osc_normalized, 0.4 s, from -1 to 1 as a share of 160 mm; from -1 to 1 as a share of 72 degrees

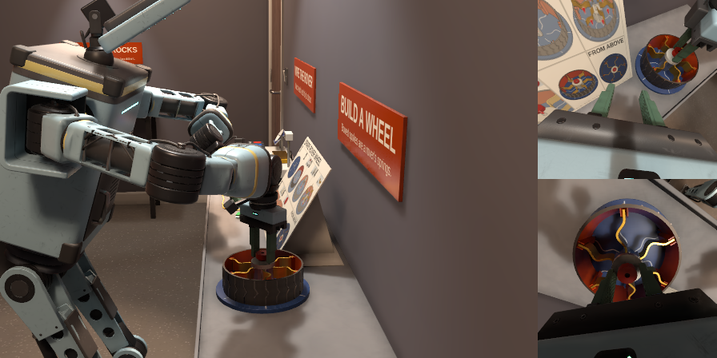R 473 -165 95, 0 0 -100, -71 71 0, 41. L 423 61 158, 54 -46 -70, -64 -76 1, 44. Camera 496 -1443 630, -1 96 -27, 100 1 0

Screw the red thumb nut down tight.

[0.000, 0.000, 0.000, 0.000, 0.000, 0.004, 1.00, 0.000, 0.000, 0.000, 0.000, 0.000, 0.000, 0.20]
